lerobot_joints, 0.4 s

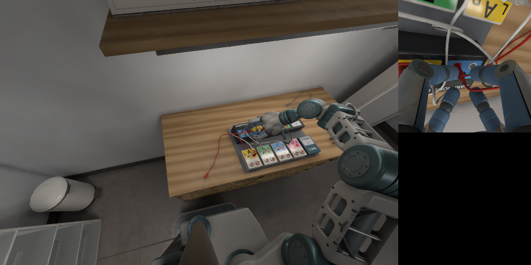R joints -15 -42 43 76 -54 49 -50, 294 519 102, -46 26 -85, -76 39 53, 30, tips 0 -25 158, 24 0 157, 0 24 157, -24 0 157. Torso joints 520. Base. Head 78 60. Camera -46 229 695, 10 49 -87, 98 -21 0
{"j1.pos": -15.2, "j2.pos": -41.6, "j3.pos": 43.3, "j4.pos": 75.9, "j5.pos": -53.8, "j6.pos": 49.4, "j7.pos": -50.1, "grip.pos": 19, "thumb_x.pos": 0.0, "thumb_y.pos": -25.1, "thumb_z.pos": 157.7, "index_x.pos": 23.5, "index_y.pos": 0.0, "index_z.pos": 157.2, "middle_x.pos": 0.0, "middle_y.pos": 23.7, "middle_z.pos": 157.4, "ring_x.pos": -23.5, "ring_y.pos": 0.0, "ring_z.pos": 157.3, "t1.pos": 520.2, "forward.pos": 0.0, "left.pos": 0.0, "turn_left.pos": 0.0, "pan.pos": 78.1, "tilt.pos": 60.0}

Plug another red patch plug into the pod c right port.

{"j1.pos": -16.6, "j2.pos": -43.8, "j3.pos": 30.8, "j4.pos": 82.7, "j5.pos": -54.7, "j6.pos": 53.4, "j7.pos": -34.7, "grip.pos": 18, "thumb_x.pos": 0.0, "thumb_y.pos": -23.9, "thumb_z.pos": 157.1, "index_x.pos": 23.4, "index_y.pos": 0.0, "index_z.pos": 157.2, "middle_x.pos": 0.0, "middle_y.pos": 23.5, "middle_z.pos": 157.5, "ring_x.pos": -23.4, "ring_y.pos": 0.0, "ring_z.pos": 157.3, "t1.pos": 520.2, "forward.pos": 0.0, "left.pos": 0.0, "turn_left.pos": 0.0, "pan.pos": 78.0, "tilt.pos": 60.0}
